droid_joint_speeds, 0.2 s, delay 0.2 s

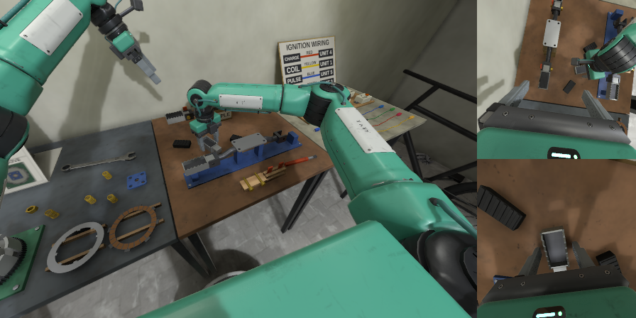R joints 93 23 -93 84 -88 88 -147, 649 -76 838, 1 0 -100, 47 -88 1, 64. L joints 102 11 -70 42 100 -97 -46, 775 57 1083, 6 -42 -90, -99 -14 0, 110. Torso joints 479. Head -19 46. Camera 133 -26 1271, 65 -23 -72, -32 -95 0

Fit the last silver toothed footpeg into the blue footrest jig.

[0.01, 0.00, 0.00, 0.02, -0.01, 0.00, 0.02, 0.82, 0.00, 0.00, 0.00, 0.01, 0.00, 0.00, 0.00, 0.00, 0.000, 0.00, 0.00]
